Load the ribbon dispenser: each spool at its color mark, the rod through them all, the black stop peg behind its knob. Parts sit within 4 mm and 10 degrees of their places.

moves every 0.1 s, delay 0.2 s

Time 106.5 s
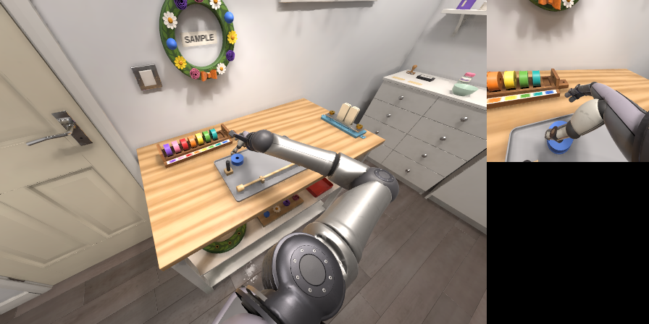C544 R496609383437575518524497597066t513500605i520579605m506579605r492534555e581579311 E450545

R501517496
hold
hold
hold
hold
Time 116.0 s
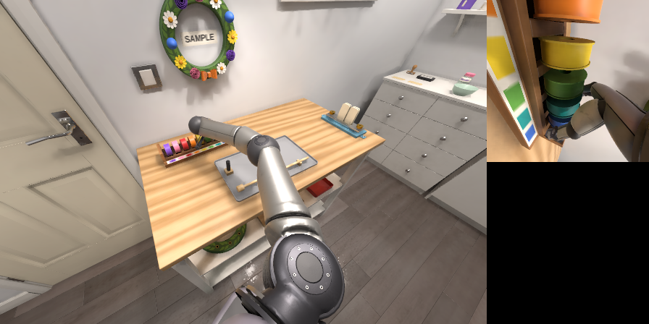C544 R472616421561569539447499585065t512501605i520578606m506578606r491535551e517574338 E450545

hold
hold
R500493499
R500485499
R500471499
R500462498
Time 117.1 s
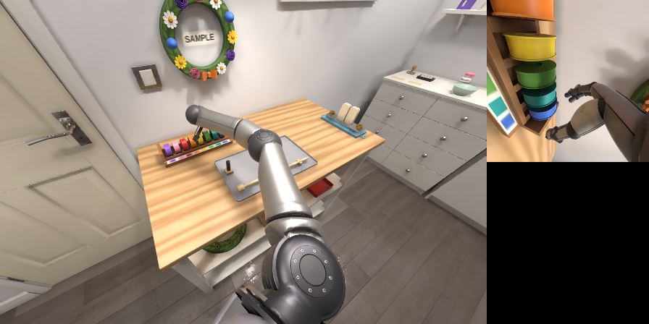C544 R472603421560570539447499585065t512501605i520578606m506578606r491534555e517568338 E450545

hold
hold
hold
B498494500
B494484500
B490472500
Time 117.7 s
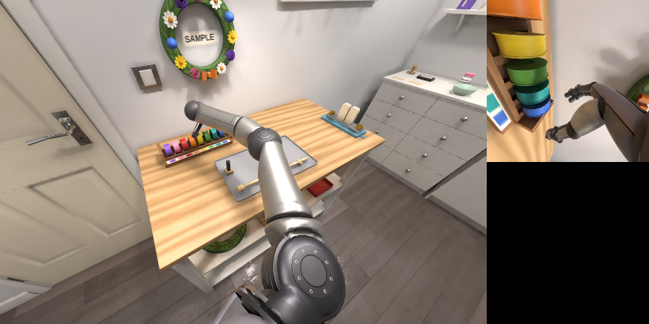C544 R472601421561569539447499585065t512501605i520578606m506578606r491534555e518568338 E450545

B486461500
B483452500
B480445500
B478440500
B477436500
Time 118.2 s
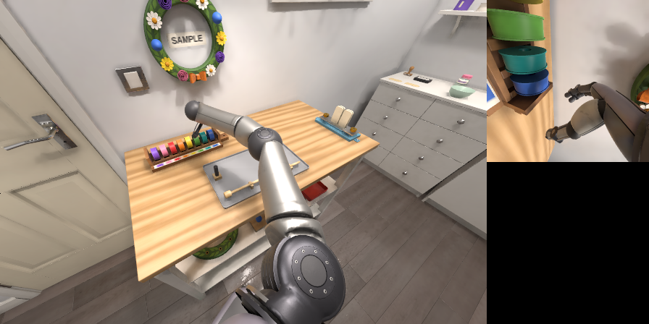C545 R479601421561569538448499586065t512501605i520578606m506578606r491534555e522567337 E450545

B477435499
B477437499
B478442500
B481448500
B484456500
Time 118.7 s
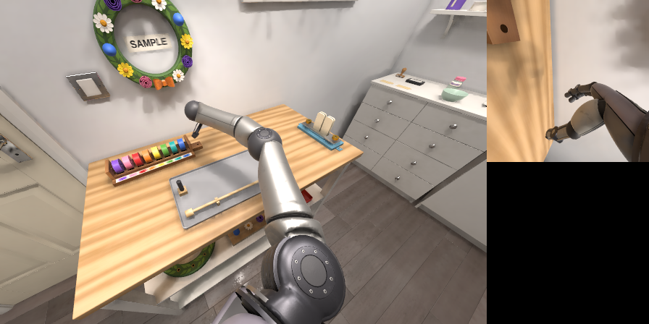C546 R481609418562570537449499586065t512501605i520578606m506578606r491534555e523575334 E450545

B488465500
B492476500
B496488500
hold
hold
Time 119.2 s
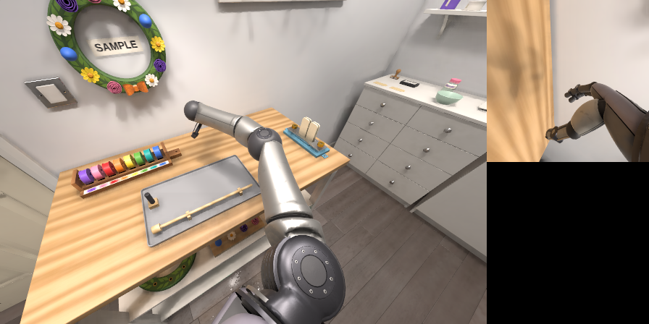C546 R474603420561570537449499586065t512501605i520578606m506578606r491534555e517569335 E450545

hold
hold
hold
hold
hold
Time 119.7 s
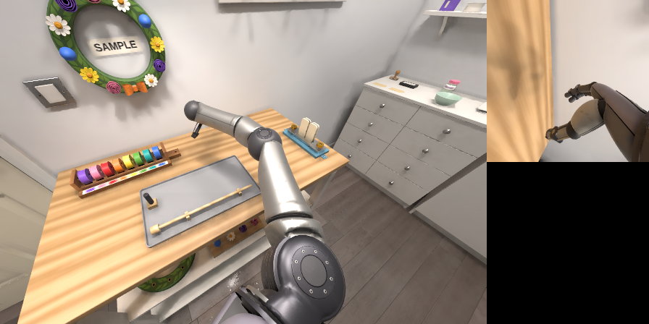C546 R473603419561570537449499586065t512501605i520578606m506578606r491534555e516569335 E450545

hold
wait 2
R500499495499497499500
R499499490498494498500
R499499482496488496500
R498499475495483494500
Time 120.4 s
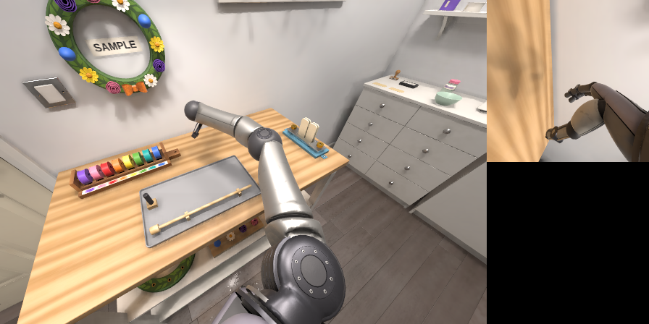C546 R472603419561569538448500585065t512501605i520578606m506578606r491534555e517569335 E450545

R498500470494479493500
R498500467493477493500t500504500i500497500m500496500
R498500466493476493500t500511500i500489500m500488500
R498500466493476492500t500511500i500489500
R498500467492476492500t500511500i500489500m500488500
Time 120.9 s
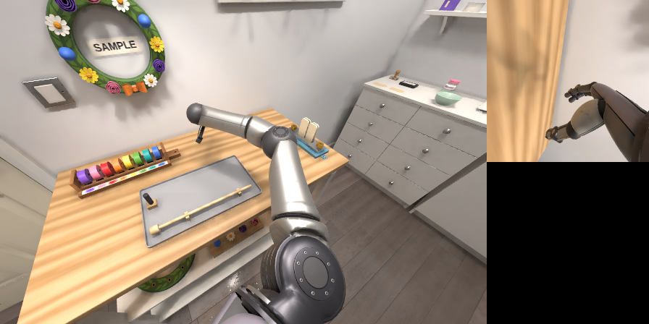C546 R471603408555568549427511567057t512504605i520574606m506574606r491534555e529568335 E450545

R498500467492476492500t500510500i500488500m500489500
R498500467492476492500t500509500i500495500m500494500
R498500467493476492500t500503500i499494500m500495500
R498500467493476492500t500504500
R497500467492476492500t501503499i499496499m500496499
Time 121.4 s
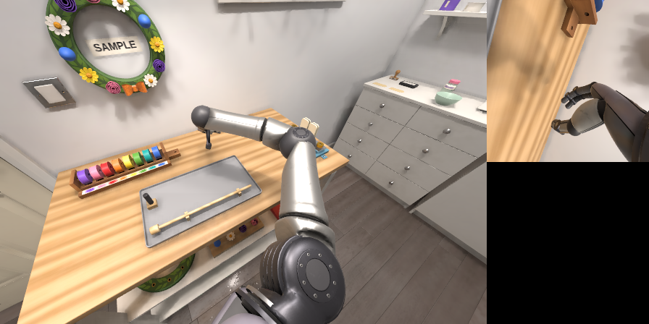C546 R470604396545568558411526539029t512519605i520560606m506559606r491534555e539568333 E450545

R498500467492476492500t500502500i500499500m500500499
R498500467492476492500
R498500467493476492500e511504497
R498500467493476493500e510504497
R497500468492476492500e510504497
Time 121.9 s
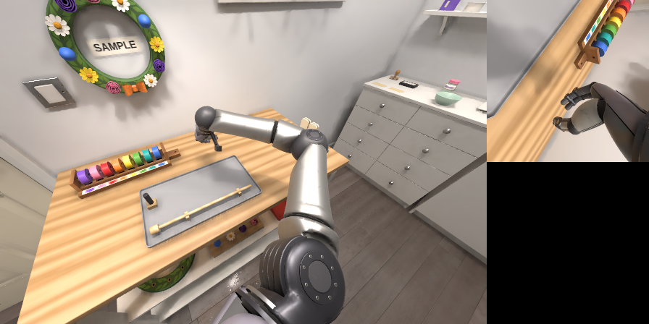C546 R469604384532569564408538506024t513521605i520558606m506558605r491534555e545568332 E450545

R498500468492476492500
R498499468492476492500
R498500468492476492500
R498499468493476492500
R497500468493476492500
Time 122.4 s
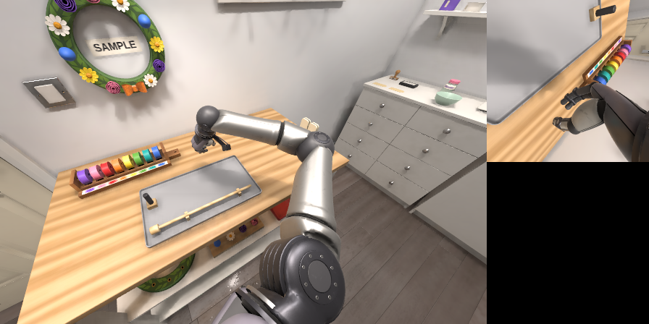C546 R468604372519573565415546473025t513521605i520558606m506558605r491534555e548569331 E450545

R497500469493476492500
R497500469492476492500
R497500469492476492500
R498499468492476492500
R498499468492476492500
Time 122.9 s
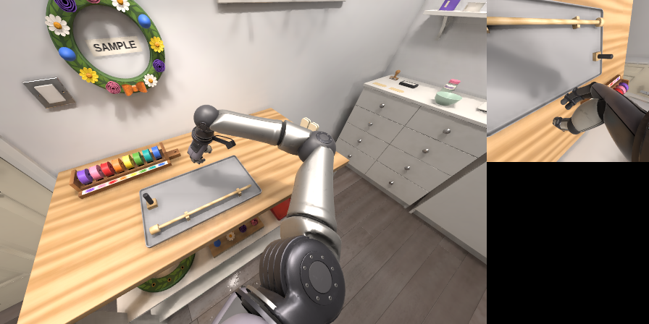C546 R466605360506578562434550443025t513521605i520558606m506558605r491534555e547568331 E450545

R497499469493476492500
R497500469493476492500
R497500469493476492500
R497500469492476492500
R497500469492476492500
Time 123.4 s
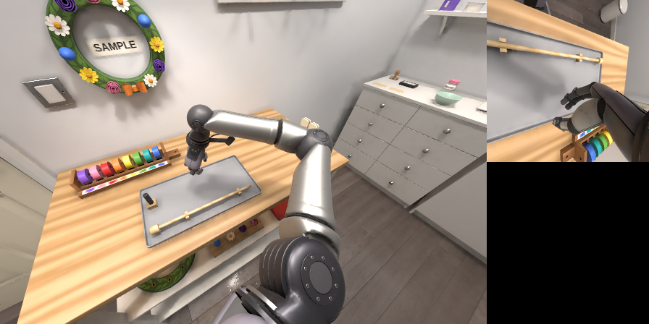C546 R465605349496583555459549423025t513521605i520558606m506558605r491534555e544567332 E450545

R497500469492476492500e486499504
R497500469493476492500
R497500469493476492500
R497500469493476492500
R497501469492476492500
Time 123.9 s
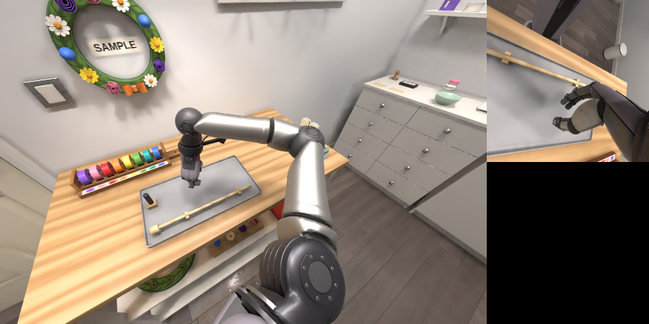C546 R464605336489590543494543410025t513521605i520558606m506558605r491534555e539566333 E450545

R497502469492476492500
R496504470492476492500
R496507470493477492500
R496515471493478493500
R497522473494480493500
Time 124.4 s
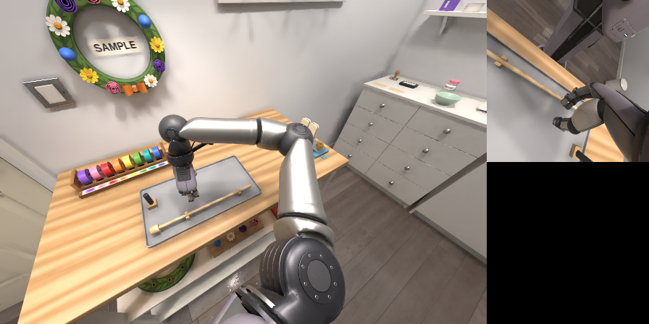C546 R463606325487594531525533409025t513521605i520558606m506558605r491534555e531564334 E450545

R498525480495485495500
R499523488
R499516495
hold
hold
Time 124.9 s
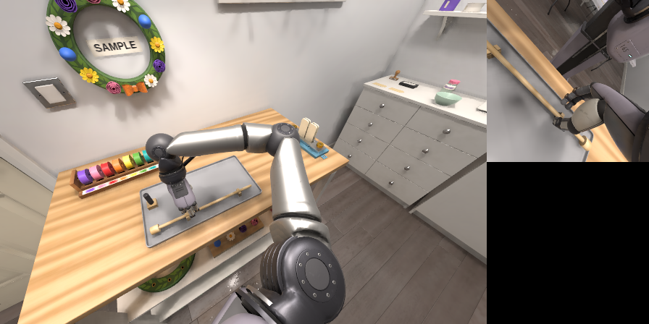C546 R462615317488597521546524415025t513521605i520558606m506558605r491534555e526566335 E450545

R500500499
hold
hold
R500502499e502506501
R500506499e501507501
R501513498
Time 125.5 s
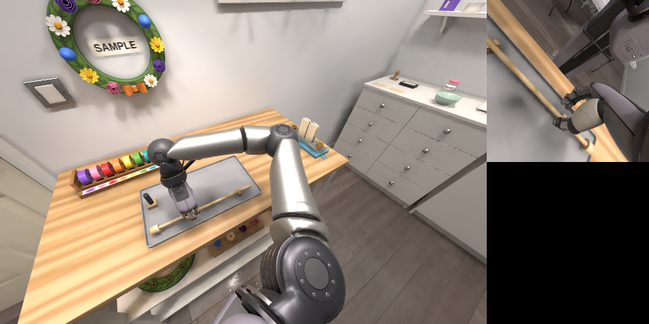C546 R462616317488597521546524415025t513521605i520558606m506558605r491534555e526567335 E450545

R500516499
R500517498
R500514499
R500509499
hold
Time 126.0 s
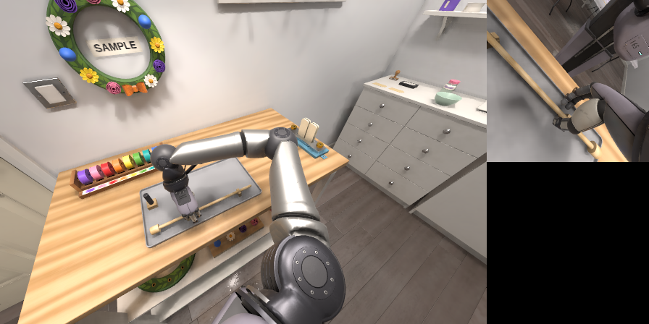C546 R462622317488597521546524415025t513521605i520558606m506558605r491534555e525569335 E450545

hold
Rt500505500i500495500m500497501
Rt500506500i500494500m500496501
Ri500494500m500495500
Rt500505500i500493500m500494500
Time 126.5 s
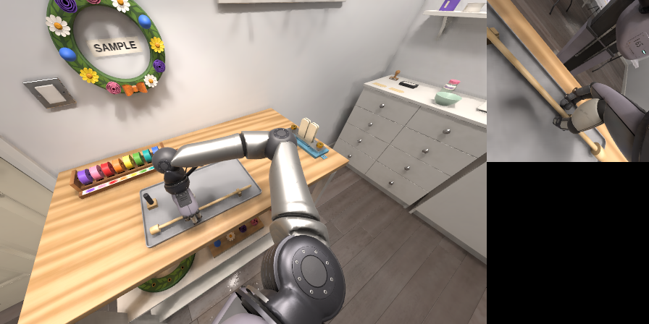C546 R462623317488597521546524415018t513524605i520554606m506556606r491534555e526570335 E450545

Rt500505500i500494500m500494500
Rt500505500i500493500m500494500
Rt500502500m500494500
Rt500500499i500498499m500494499
Rt500507498i499495498m500498499
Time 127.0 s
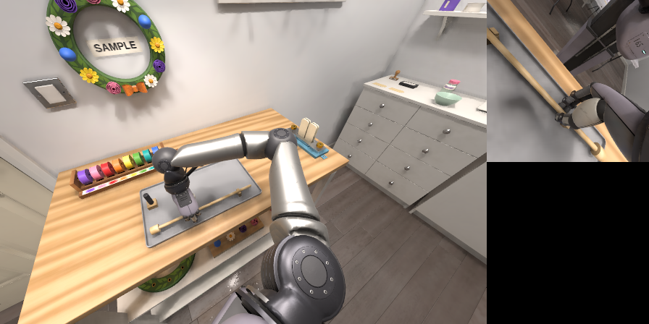C546 R462623317488597521546524415007t513528605i520547607m506548606r491534555e526570335 E450545

Rt501513496i499494497m499498497r500500498
Rt501516495i498493497m499496497
Rr500500497
hold
Rt502513496i499492498r500500498
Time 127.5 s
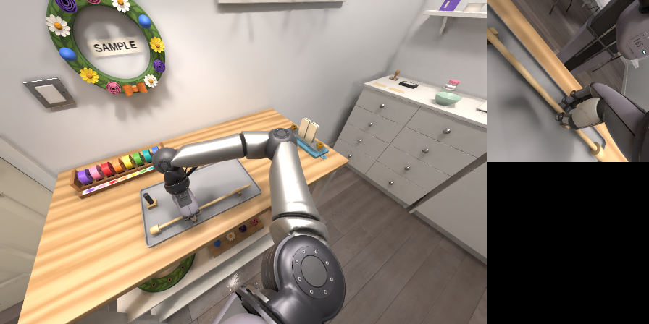C546 R462623317488597521546524415005t512529605i520547606m505548605r491534553e526570335 E450545

Rr500500498
hold
Ri498492497r500501498
hold
Rr500501498
hold
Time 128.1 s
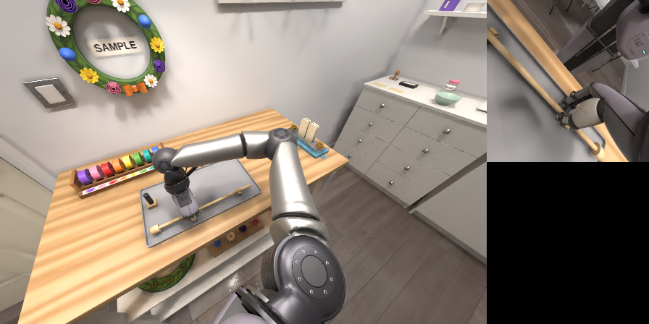C546 R462623317488597521546524415005t513529605i521547606m505547605r491535549e526570335 E450545

R499500499
Ri498492497r500501498
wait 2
R500493499
R500485500
R500470502500502500500
R500459506500505500500
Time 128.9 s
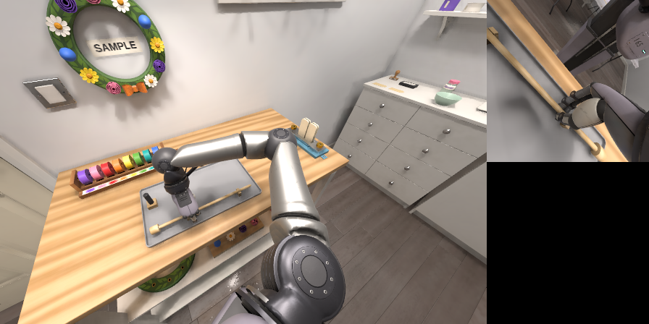C546 R462622317488597521546524415005t513529605i521547606m505547605r491536547e525569335 E450545

R501455513500511500500
R501460519500517499500
R502470524499521499500
R502480526498523499500
R502488528498524499500
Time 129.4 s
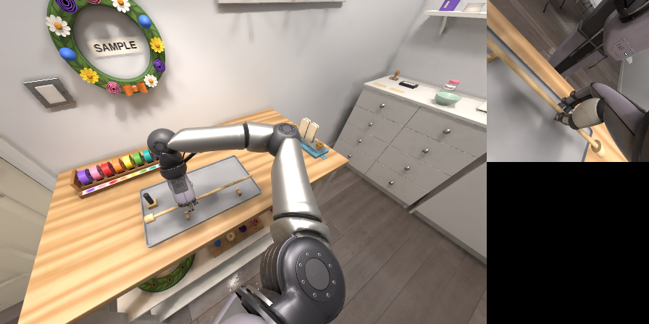C546 R462607322492597522533524409005t512529605i521546606m505548605r491536547e528564335 E450545

R502493528498524500500
R502496528498525500500e509506500
R502498528497525500500
R502499528497525500500
R502499529496524500500
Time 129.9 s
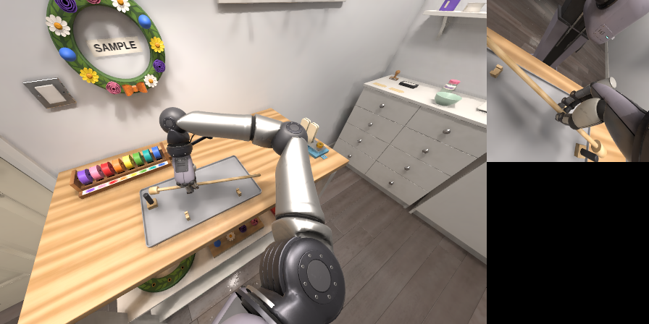C546 R463604333499598521502521402005t512529605i521546606m505548605r491536547e531565334 E450545

R502499529496524501500
R502499528495525501500
R502499528495525502500
R502498528495525502500
R503498529495525503500
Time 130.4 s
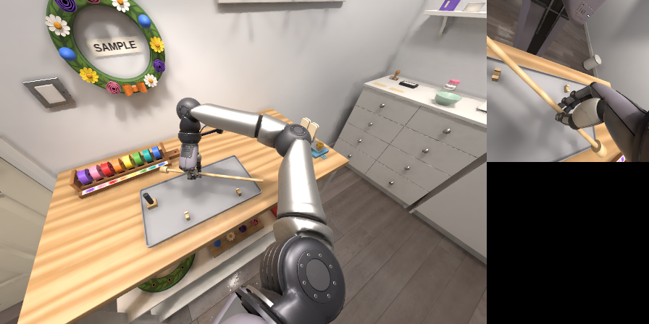C546 R464604344504599514470514406005t512529605i521546606m505548605r491536547e534566334 E450545

R503498529495526503500
R503499529495526503500
R503499529495526504500
R503499529495526504500
R503499529495526505500
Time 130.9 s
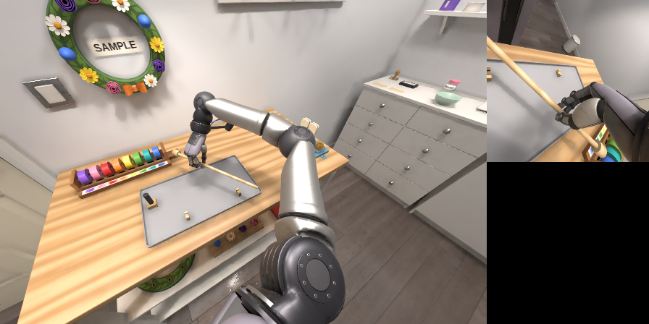C546 R465604354504600506442507419005t512529605i521546606m505548605r491536547e537567334 E450545

R503498528495526506500
R504498528496526506500
R504498528496526507500
R504499528497526507500i498491497
R504499528497526507500
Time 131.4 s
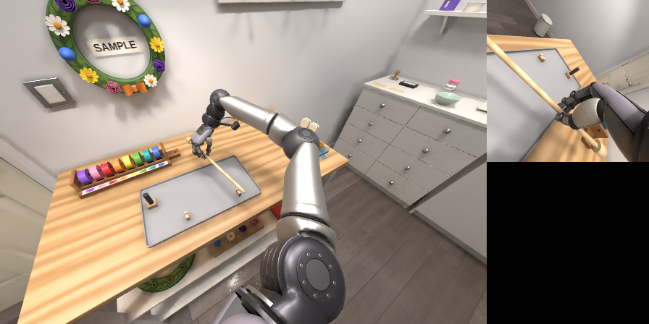C546 R466604367497600498416496447005t512529605i521546606m505548605r491536547e540568333 E450545

R503499528497526507500
R504499528498526507500
R503499528498526507500
R504499527499526507500
R503498527500526507500
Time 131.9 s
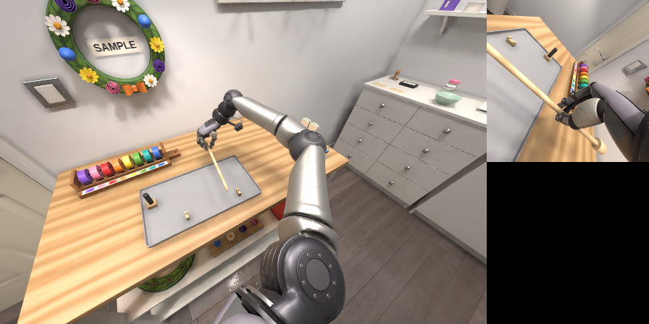C546 R468604378486599497403486479005t512529605i521545606m505548605r491536547e544570332 E450545

R503498527500526507500
R503498527501526507500t503514495
R504499527501525507500
R504499527502525506500
R503498526502525506500
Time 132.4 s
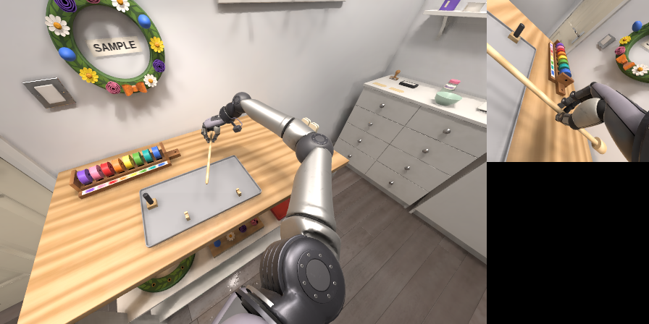C546 R469603389477597503404477513005t512529605i521545606m505548605r491536547e548571331 E450545

R502498526502525505500e505505499
R502499526502525504500
R503499527502525504500
R502499527502525503500
R502499527502525503500
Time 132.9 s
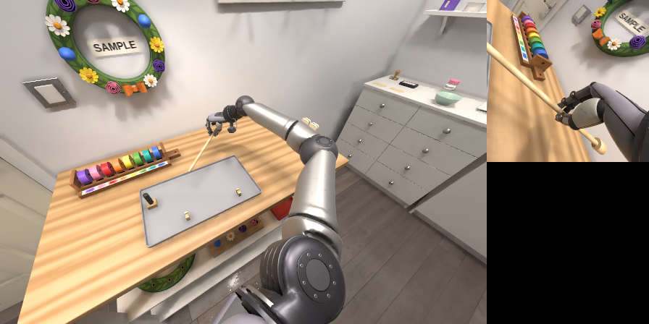C546 R470603400474596513415471543005t512529605i521545606m505548605r491536547e550572330 E450545

R501500526502524503500
R500502526502524502500
R499506525502524502500
R496511523502524501500
R492521517502521501500t504514495i497491496
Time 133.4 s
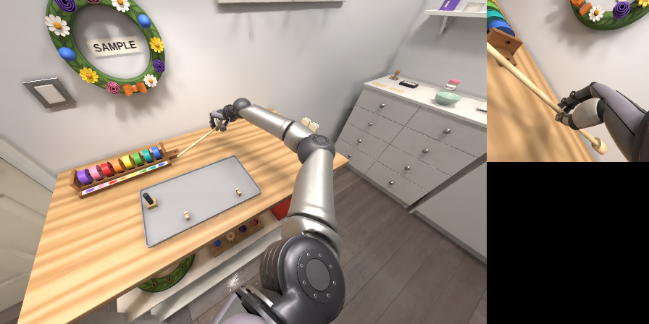C546 R470604410476595522432467566005t512529605i521545606m505548605r491536547e547571331 E450545

R488529511501518501500
R488529504
R490523500501507500500
R494515498
R496509497
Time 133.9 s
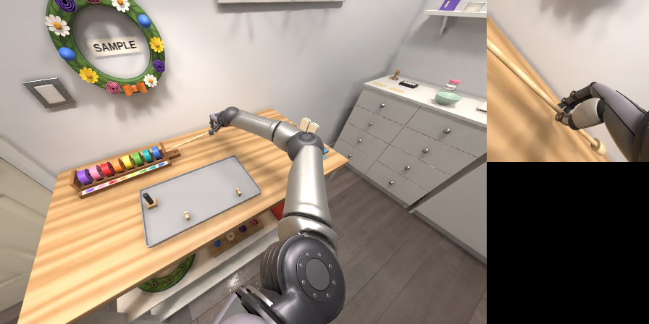C546 R467614416482594529451466580005t513529605i521545606m505547605r491536547e541571333 E450545

hold
R499502498500500500500
hold
hold
hold
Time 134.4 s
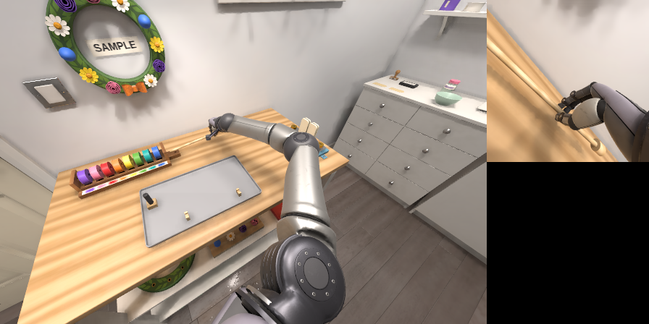C546 R466616416482594530451466580005t513529605i521545606m505547605r491536547e540572333 E450545

R499499499
R498499499500501500500
R497499498500503501500
R496500497499505501500
R495500496499506501500
R495500497499505501500
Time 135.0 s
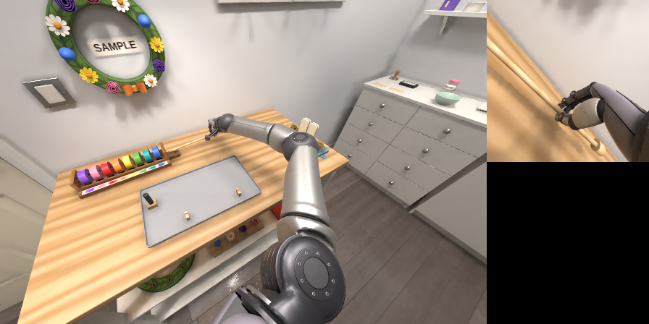C546 R466617416482594530454466582005t513529605i521545606m505547605r491536547e539572333 E450545

R496499497500504501500
R496499497
R495499496
R494499495
R494499495
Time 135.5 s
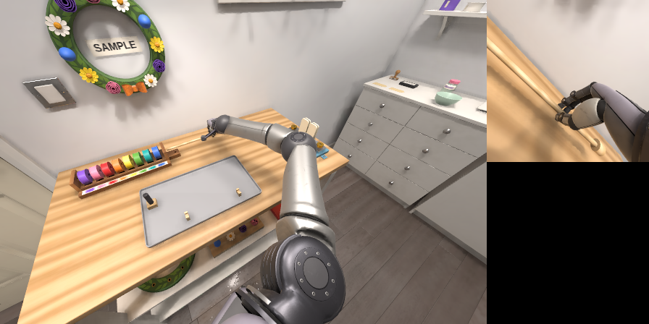C546 R464617415483594530458466584005t513529605i521545606m505547605r491536547e538571334 E450545

hold
R497499497
hold
hold
hold
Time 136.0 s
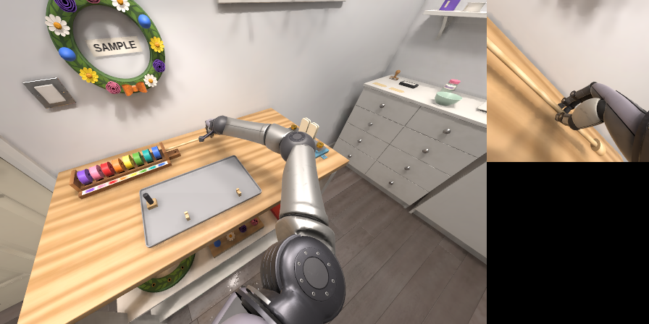C546 R462617414483594530458466584005t513529605i521545606m505547605r491536547e537571334 E450545

hold
R499498497
R497498496500501500500
R496498494
R494498494
R493498494
R493498495
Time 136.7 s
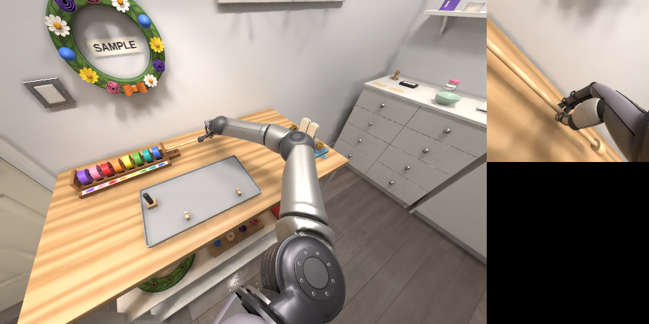C546 R461617413483594530459466585005t513529605i521545606m505547605r491536547e537571334 E450545

R493499495
R493499495
R493499494
R493499494
R493499494
